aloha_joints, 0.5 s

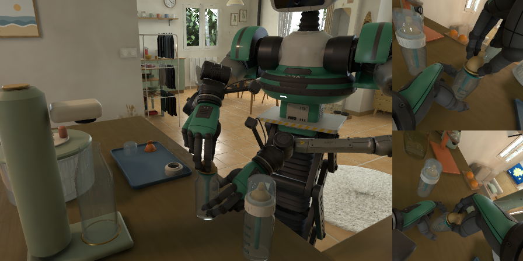R joints 46 17 -38 101 27 -90 26, 536 -47 148, 0 0 -100, 96 29 0, 27, tips 15 25 124, 24 67 126, 6 67 125, -10 43 56, -22 42 51. L joints 53 35 -80 103 5 -48 133, 527 -37 52, 29 -73 -62, -92 -39 4, 79, tips 15 1 124, 24 -93 126, 6 -94 125, -10 -40 66, -21 -39 59. Torso joints 364. Base. Camera 1021 283 429, -76 -57 -32, -60 80 -1
[0.926, 0.603, -1.399, 1.793, 0.080, -0.832, 2.327, 0.82, 0.015, 0.001, 0.124, 0.024, -0.093, 0.126, 0.006, -0.094, 0.125, -0.010, -0.040, 0.066, -0.021, -0.039, 0.059, 0.801, 0.303, -0.655, 1.757, 0.464, -1.573, 0.451, 0.28, 0.015, 0.025, 0.124, 0.024, 0.067, 0.126, 0.006, 0.067, 0.125, -0.010, 0.043, 0.056, -0.022, 0.042, 0.051, 0.364, 0.000, 0.000, 0.000]

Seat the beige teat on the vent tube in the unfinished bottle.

[0.926, 0.603, -1.399, 1.793, 0.079, -0.832, 2.327, 0.82, 0.015, 0.000, 0.124, 0.024, -0.093, 0.126, 0.006, -0.093, 0.125, -0.010, -0.040, 0.066, -0.021, -0.039, 0.059, 0.822, 0.299, -0.645, 1.767, 0.477, -1.605, 0.450, 0.51, 0.015, 0.012, 0.124, 0.024, 0.080, 0.126, 0.006, 0.080, 0.125, -0.010, 0.042, 0.058, -0.022, 0.041, 0.052, 0.364, 0.000, 0.000, 0.000]
